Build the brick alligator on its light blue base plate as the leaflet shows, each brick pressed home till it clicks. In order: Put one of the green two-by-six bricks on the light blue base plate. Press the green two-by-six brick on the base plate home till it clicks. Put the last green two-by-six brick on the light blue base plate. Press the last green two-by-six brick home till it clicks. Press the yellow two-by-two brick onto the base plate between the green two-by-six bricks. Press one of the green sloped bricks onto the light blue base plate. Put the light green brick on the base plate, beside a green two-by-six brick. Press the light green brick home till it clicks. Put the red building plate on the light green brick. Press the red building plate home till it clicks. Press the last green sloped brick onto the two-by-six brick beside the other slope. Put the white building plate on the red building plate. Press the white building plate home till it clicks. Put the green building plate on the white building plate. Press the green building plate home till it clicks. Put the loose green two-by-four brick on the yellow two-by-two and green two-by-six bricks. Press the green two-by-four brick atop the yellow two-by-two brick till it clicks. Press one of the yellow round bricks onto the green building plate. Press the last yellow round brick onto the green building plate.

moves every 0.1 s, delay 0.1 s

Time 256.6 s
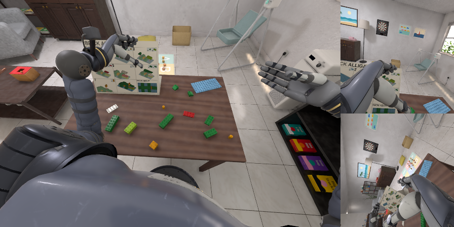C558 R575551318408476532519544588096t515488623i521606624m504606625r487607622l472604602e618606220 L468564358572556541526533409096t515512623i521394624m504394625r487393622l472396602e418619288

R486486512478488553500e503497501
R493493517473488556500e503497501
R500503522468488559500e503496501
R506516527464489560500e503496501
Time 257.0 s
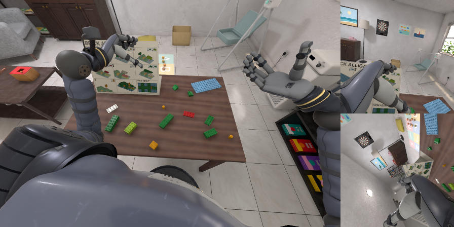C558 R570543323445424535459562567096t515488623i521606624m504606625r487607622l472604602e619605221 L468564358572556541526533409096t515512623i521394624m504394625r487393622l472396602e418619288

R510527530461490560500e502497502
R514535531461491561500e501498503
R516538529463493561500e499500505
R515537526465494560500e497502507
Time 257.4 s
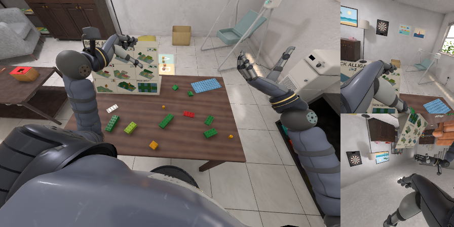C558 R578556339514442580405514527096t515488623i521606624m504606625r487607622l472604602e619604223 L468564358572556541526533409096t515512623i521394624m504394625r487393622l472396602e418619288

R513533522468494560500e496504508
R511530518472495560500e495505509
R506529516474496559500e494505510
R501527513475497558500e493505510
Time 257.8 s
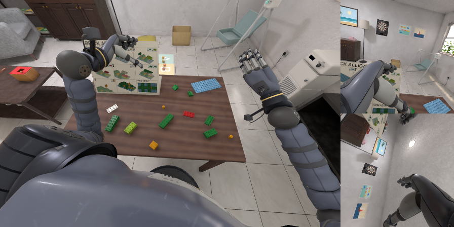C558 R583572348531501595417451527096t515488623i521606624m504606625r487607622l472604602e618605226 L468564358572556541526533409096t515512623i521394624m504394625r487393622l472396602e418619288

R496527511476498557500e492506510
R492526508477499555500e493506510
R489525506478500553500e494504510
R487523504477501550500e495502510
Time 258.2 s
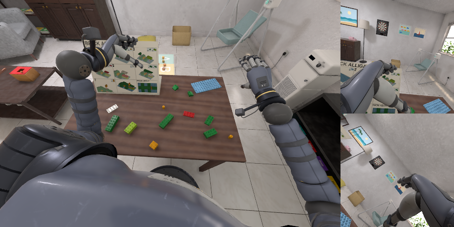C558 R581586353503553585478418552096t515488623i521606624m504606625r487607622l472604602e614608230 L468564358572556541526533409096t515512623i521394624m504394625r487393622l472396602e418619288

R486522501475501546500e497499510
R487520498474502538500e501496510
R489517494475502528500e505491510
R492514491476501519500e509487509
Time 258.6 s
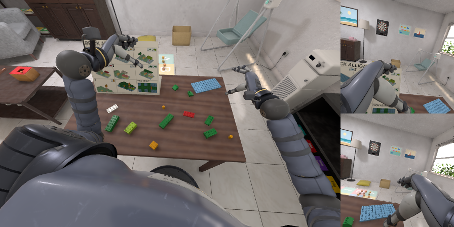C558 R574597353461569562530446579096t515488623i521606624m504606625r487607622l472604602e613608235 L468564358572556541526533409096t515512623i521394624m504394625r487393622l472396602e418619288

R496511488478500511500e511485508
R499508486481499505500e512484506
R501506485484499502500e511485504
R502504486487498500500e509487503
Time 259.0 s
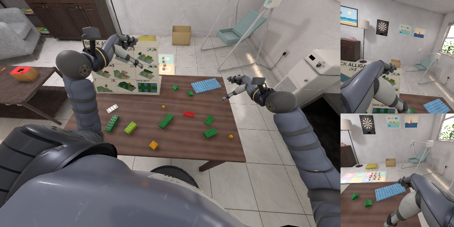C558 R571602347447576538538482591096t515488623i521606624m504606625r487607622l472604602e617602238 L468564358572556541526533409096t515512623i521394624m504394625r487393622l472396602e418619288

R502503488489498499500e508489502
R502503491491499500500e506491502
R501502493494499500500
hold
